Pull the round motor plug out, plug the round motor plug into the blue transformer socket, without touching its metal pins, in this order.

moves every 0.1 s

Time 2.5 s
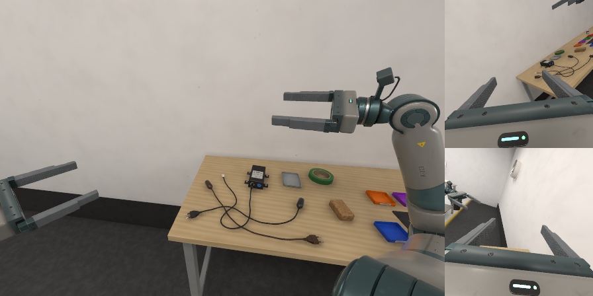C527 R539531373412507548544473586128e631600317 L405575349560507580576526440128e375628234

R500499498500500500495 L500499498
R498504504499502499500
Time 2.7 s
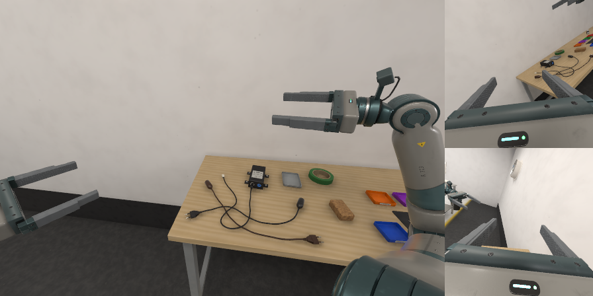C527 R539531374412507548544473585123e631600317 L405575349560507580576526440128e375628234

R495512513498505497490
R491524526496510495500
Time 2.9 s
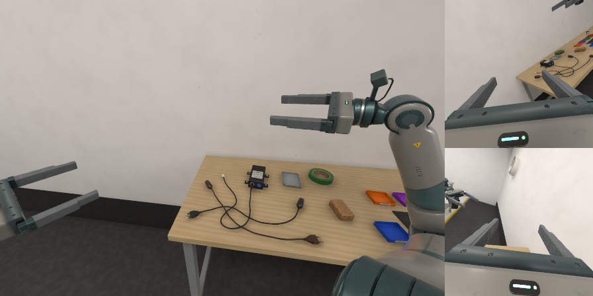C527 R538534376414509551547474584113e631600316 L405575349560507580576526440128e374628234

R488534537495514493490
R486542543493518492500
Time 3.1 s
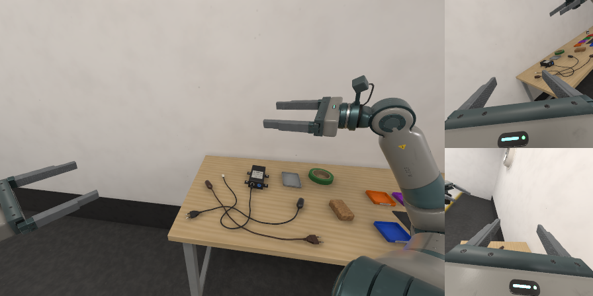C527 R536540384419515557553474581103e632598316 L405575349560507580576526440128e374628234

R486544545493519491490
R486545543492520490500
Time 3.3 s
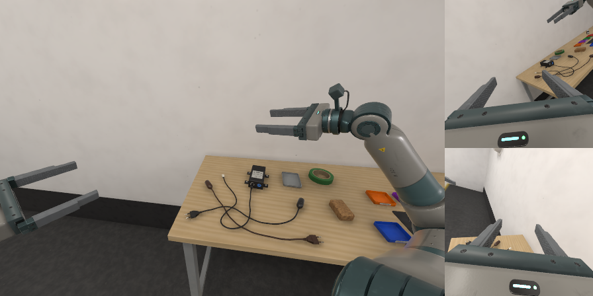C527 R534548392427522565560475576093e633595317 L405575349560507580576526440128e375628234

R486544542492520490490
R487544539493520490500
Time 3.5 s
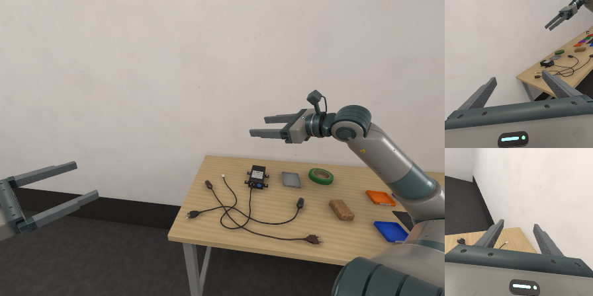C527 R531556399437529572567475570083e633590320 L405575349560507580576526440128e374628234

R488543536493520490489
R489542532493520490500
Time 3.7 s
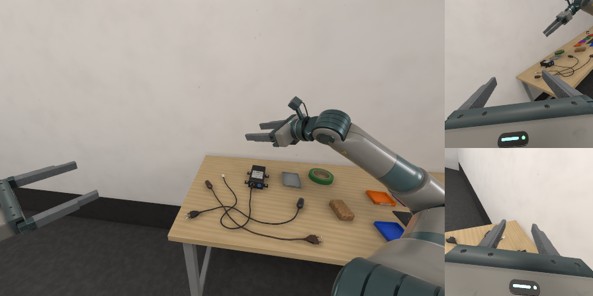C527 R529564405447536577573474563072e633583324 L405575349560507580576526440128e375628234

R489541529493520490490
R490540526492520490500
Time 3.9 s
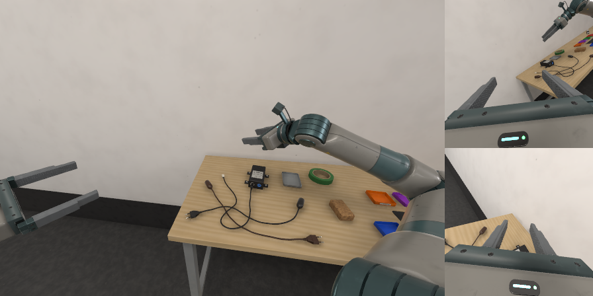C527 R527571411459542581579472555062e631573329 L405575349560507580576526440128e375628234

R491539523492520490490
R492538519492520490500e463426540
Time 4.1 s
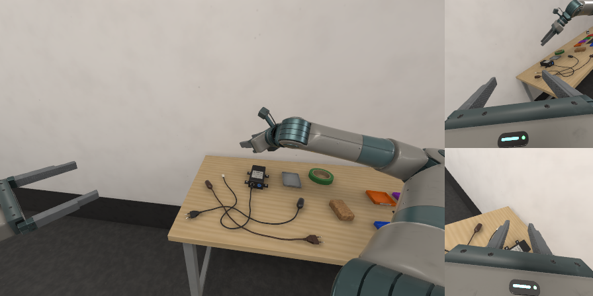C527 R525578415471548583583470547052e627561335 L405575349560507580576526440128e375628234

R492537515493520491490
R493536511493520491500
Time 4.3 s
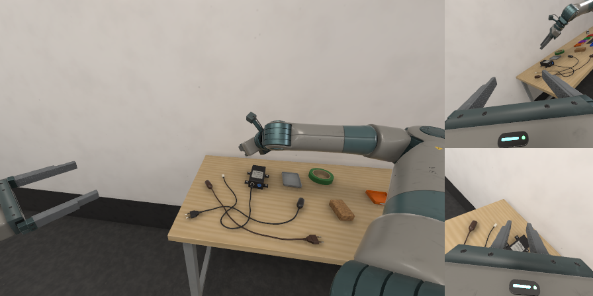C527 R524585418484553583586467538042e620549342 L405575349560507580576526440128e375628234

R494535508492520490490
R496534505492519490500
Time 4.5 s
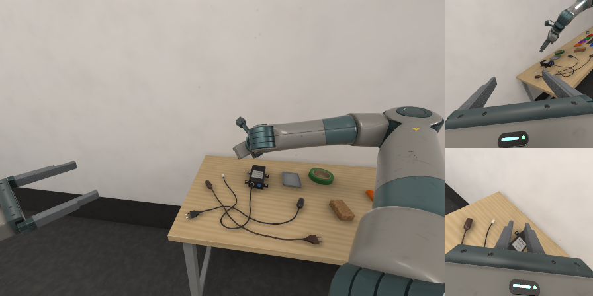C527 R523591419497558582588463529032e610539349 L405575348560507580576526440128e375628233

R497533502492519490490
R498532499492519490500 L500499499
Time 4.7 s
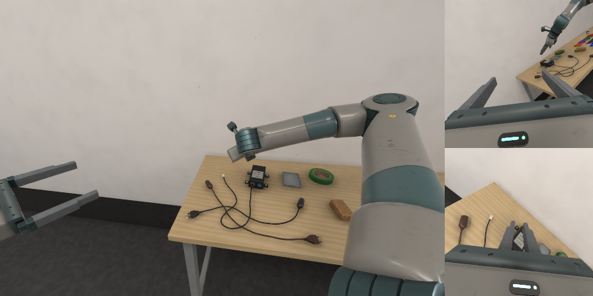C527 R523597420509561578589459521022e600532354 L405575348560507580576526440128e375627233

R498531496492520490500e432472526
R499529492492520491500e432477522
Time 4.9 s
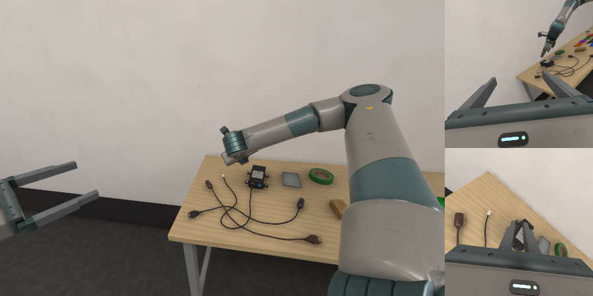C527 R523603420522564573589455513022e589528359 L405575349560507580576526440128e375628233

R500528490492520491500e435487520
R501527487492519491500
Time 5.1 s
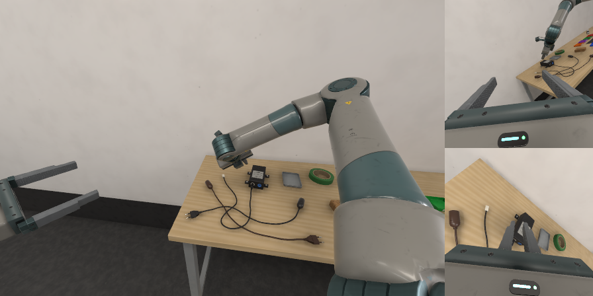C527 R523608418534566567587451504022e578525362 L405575349560507580576526440128e375628234

R502527485492519490500
R503525483492519490500
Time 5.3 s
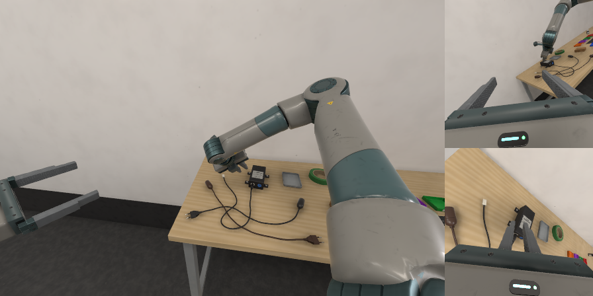C527 R523613416545567559584446497022e568525365 L405575349560507580576526440128e375628233

R503524481492519490500
R503523478492519491500
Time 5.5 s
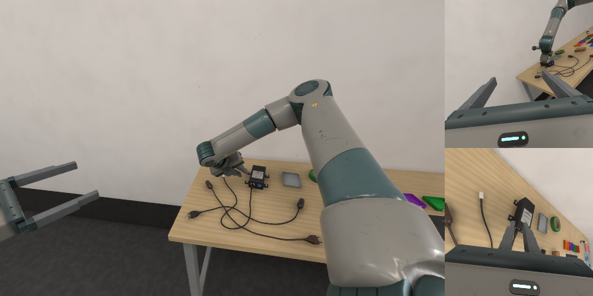C527 R524617412556566550580441490022e560527367 L405575349560507580576526440128e375628233

R504523476492519491500e451510507
R504518478493517492500e456507504
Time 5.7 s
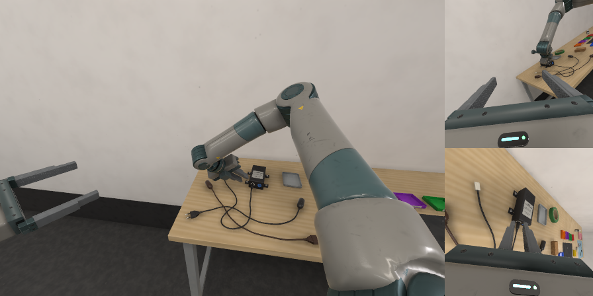C527 R525622408564565540575436484022e552528368 L405575348560507580576526440128e375628233

R502513483495513494500
R501506489497508496500
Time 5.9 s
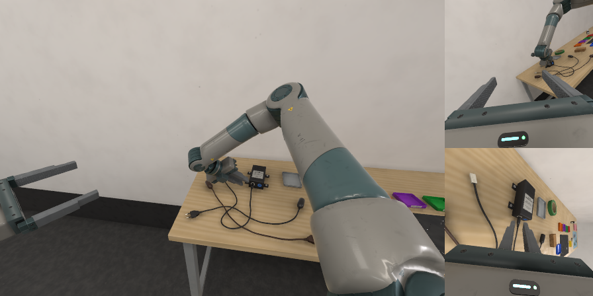C527 R525624406569564534571433481022e546529369 L405575348560507580576526440128e375627233

hold
R501500497
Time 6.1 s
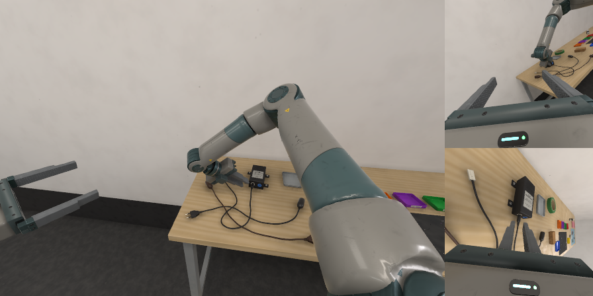C527 R525624405571563532570431480022e544530369 L405574348560507580576526440128e375627233

hold
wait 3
R501498499
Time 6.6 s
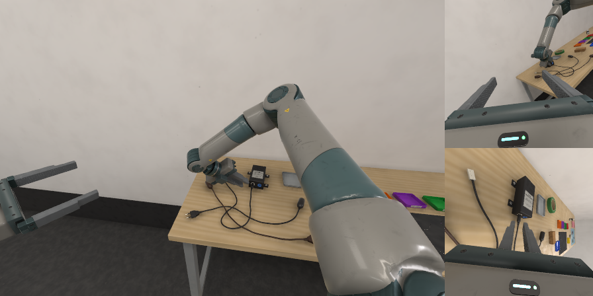C527 R525624405571563532570431480022e544530369 L405574348560507580576526440128e375627233

hold
hold
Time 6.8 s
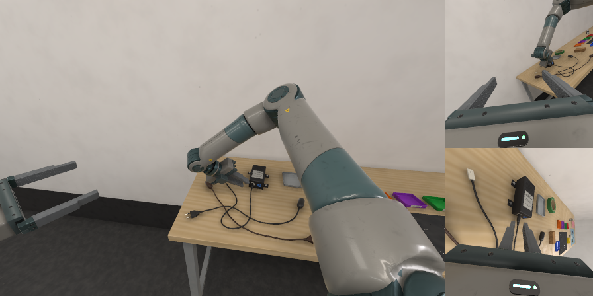C527 R525624405571563532570431480022e544530369 L405574348560507580576526440128e375627233

hold
R505503502
R511508505
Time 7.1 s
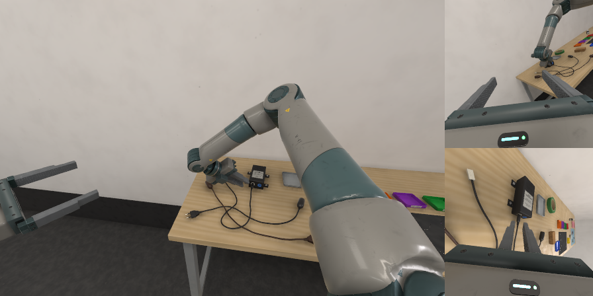C527 R526624405571563532570431480022e544530369 L405574348560507580576526440128e375627233

R516513507e504506502
R519515508e503506502
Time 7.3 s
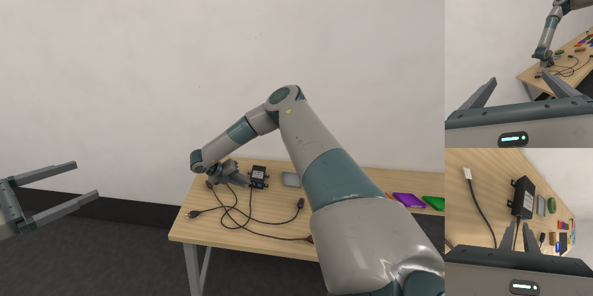C527 R528626407571563532570431480022e545531369 L405575348560507580576526440128e375627233

R518515507e501503501
R516513506e500503501
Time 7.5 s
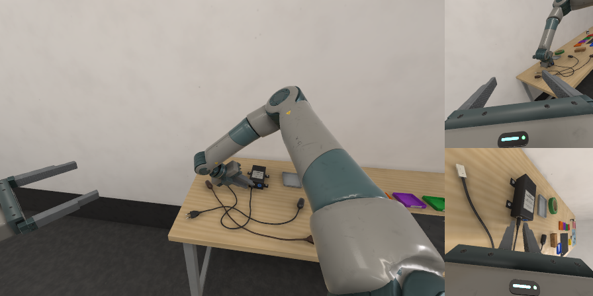C527 R531630408571563532570431480022e546531369 L405575348560507580576526440128e375628233

R513510505e499503501
R510507503e499503501
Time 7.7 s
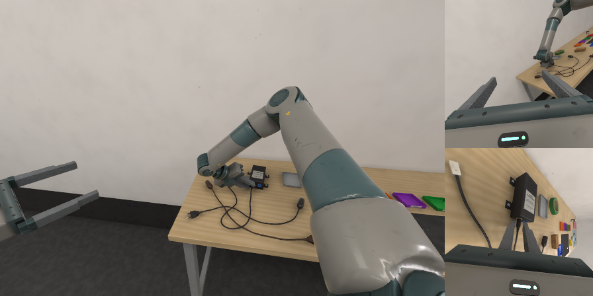C527 R534632409571563532570431480022e546532370 L405575348560507580576526440128e375628233

R506504501e498501500
Re498501500
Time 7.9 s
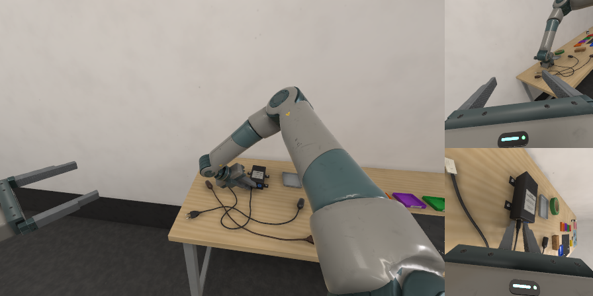C527 R535633410571563532570431480022e546532370 L405575348560507580576526440128e375628233

hold
R500499499500501500478
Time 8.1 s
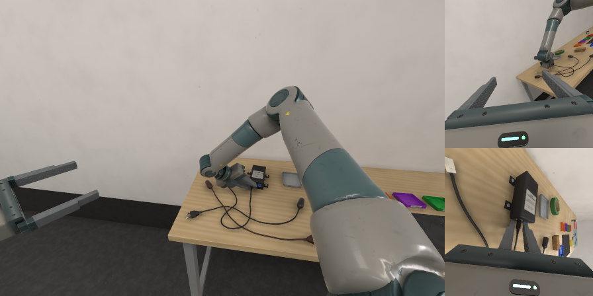C527 R535633410571563532570431480022e546531369 L405575348560507580576526440128e375628233

hold
hold
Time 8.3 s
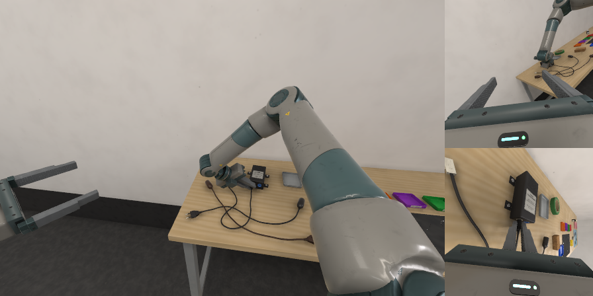C527 R535633410571563531570431480012e546532370 L405575348560507580576526440128e375628233

hold
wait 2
R500499497
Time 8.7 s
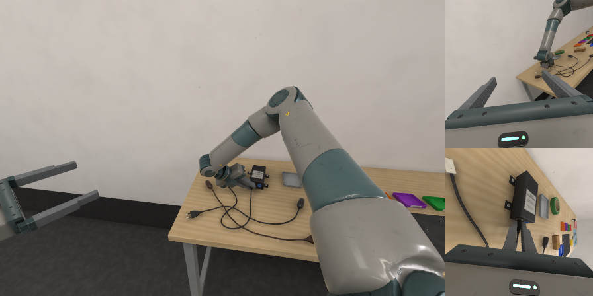C527 R535633410571563531570431480012e546532370 L405575348560507580576526440128e375628233

R500499495
R499498492
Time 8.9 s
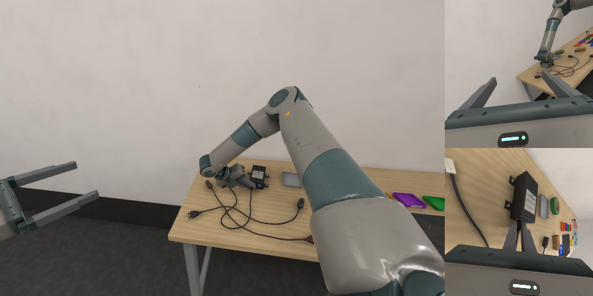C527 R535633410571563532570432479012e546531369 L405575348560507580576526440128e375627233

R498498490500500500500
R497498487
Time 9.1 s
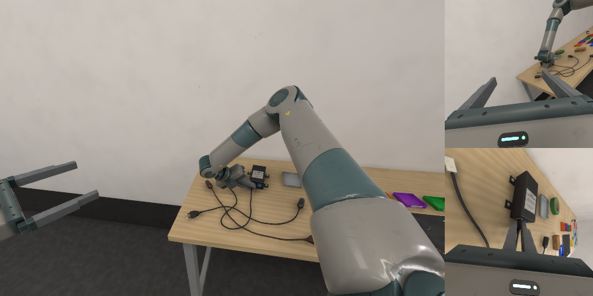C527 R535633408571563533570432480012e546531369 L405575348560507580576526440128e375627233

R497498485
R497498486
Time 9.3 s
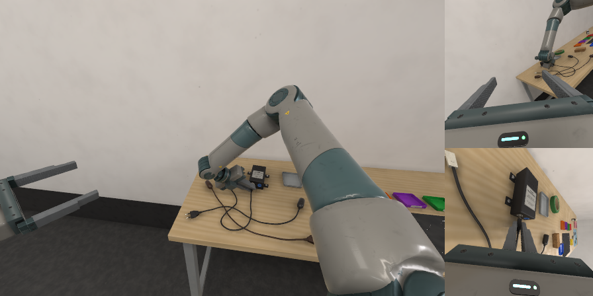C527 R534633406571563532570432480012e546531369 L405575348560507580576526440128e375628233

R497499491
R498499494
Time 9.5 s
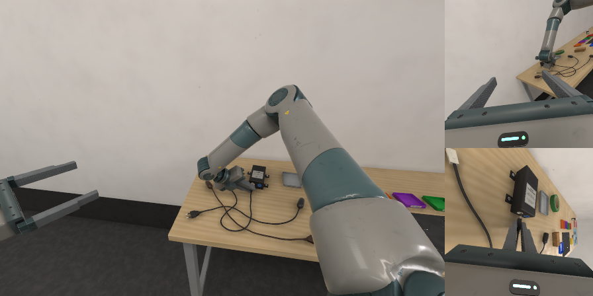C527 R534633405571563532570432480012e545531369 L405575348560507580576526440128e375628233

R499499495
hold
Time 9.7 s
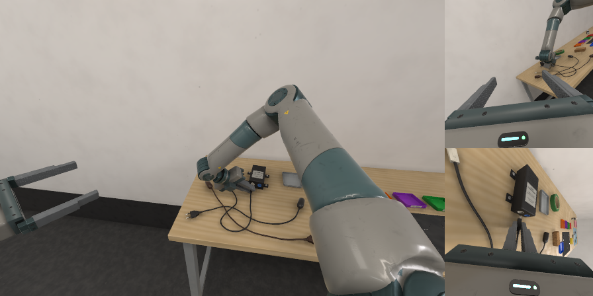C527 R534633404571563531570432480012e545531369 L405575348560507580576526440128e375628233

hold
hold
R500499499
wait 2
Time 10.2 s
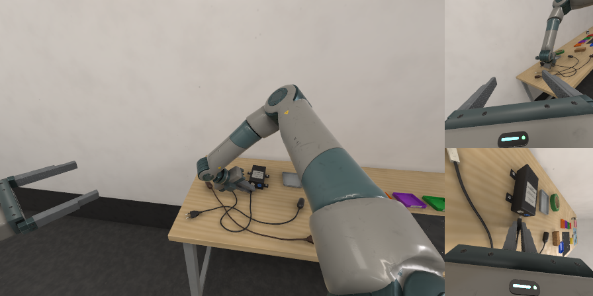C527 R534633404571563531570432480012e545530369 L405575348560507580576526440128e375628233

R500499499501500505500
R500499499503500510500
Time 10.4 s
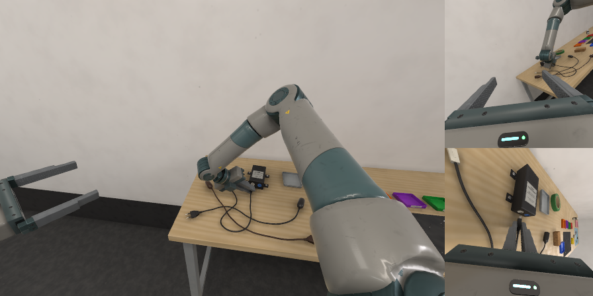C527 R534633404569565532572434479012e546530369 L405575348560507580576526440128e375627233

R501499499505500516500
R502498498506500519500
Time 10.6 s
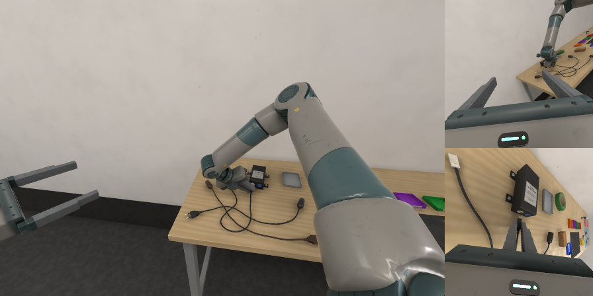C527 R534633404563570534578442477012e552529369 L405575348560507580576526440128e375628233

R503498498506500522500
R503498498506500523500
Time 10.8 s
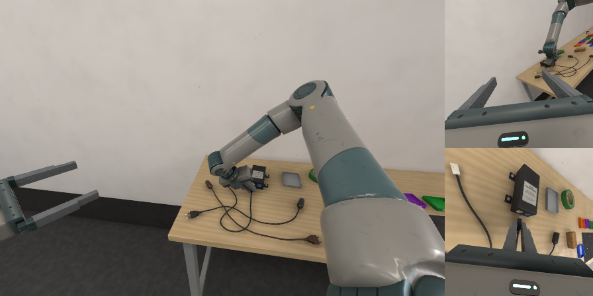C527 R534633404553577537585453475012e561527367 L405575348560507580576526440128e375628233

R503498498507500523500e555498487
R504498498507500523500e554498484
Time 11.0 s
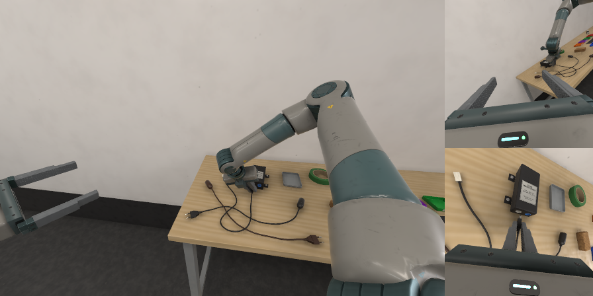C527 R534633404542581540590467474013e571527365 L405575348560507580576526440128e375628233

R504498497507500522500
R504498497506500523500
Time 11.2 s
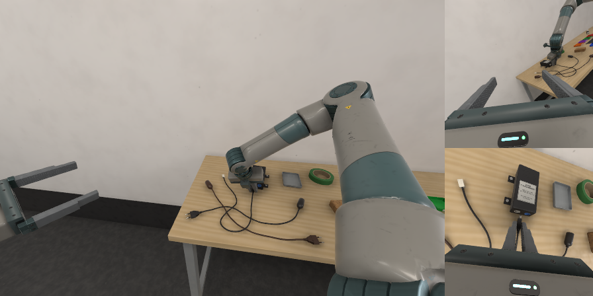C527 R535633404531585543594480472013e581527362 L405575349560507580576526440128e375628233

R505498497506500523500
R505498498507500523500
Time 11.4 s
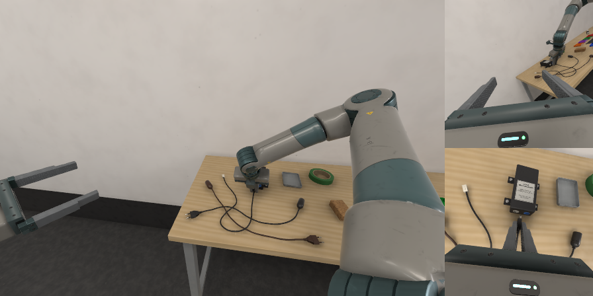C527 R536633403519587546596494472012e593531358 L405575349560507580576526440128e375628233

R506499498507500522500
R505499497507500522500
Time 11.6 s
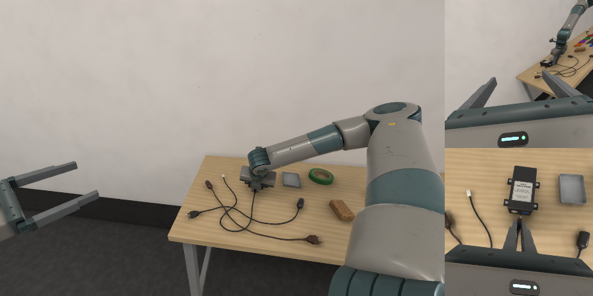C527 R537633403507586550596508472012e605537352 L405575349560507580576526440128e375628233

R504499497507500522500
R505500497507500523500
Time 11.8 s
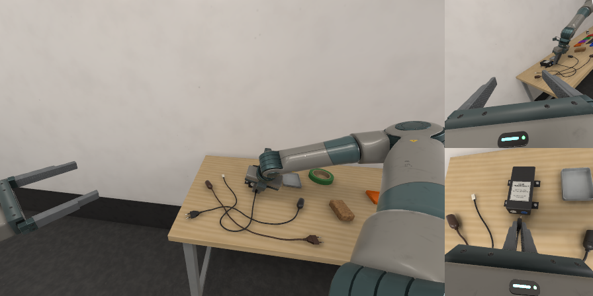C527 R538633403496585553594522473012e616547346 L405575349560507580576526440128e375628234

R505500498507500523500
R504501498507500523500
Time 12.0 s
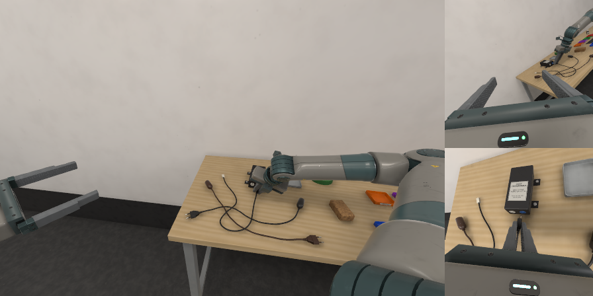C527 R538633403484581556590536474012e626561337 L405575349560507580576526440128e375628234

R503500498508500523500e531582444
R502500498508500523500
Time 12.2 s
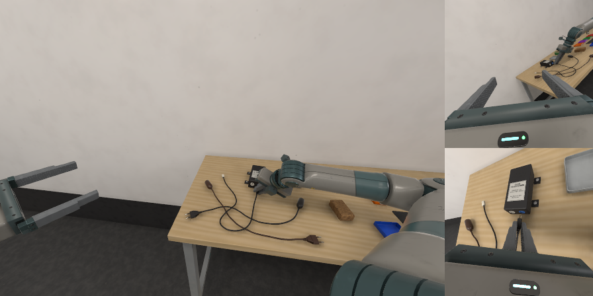C527 R539633403473576559584549475012e632576327 L405575349560507580576526440128e374627234

R503500498508500522500
R503499499507500522500
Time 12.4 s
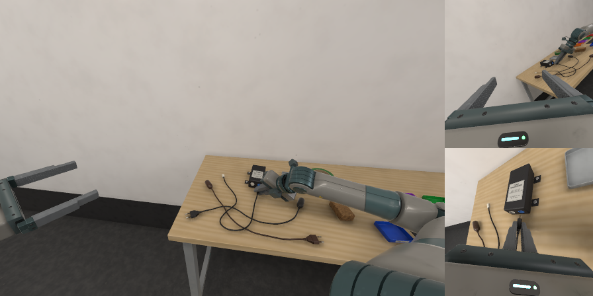C527 R539633402464569562576561478012e635588318 L405574349560507580576526440128e374627234

R502499499506500518500
R501498499505500514500
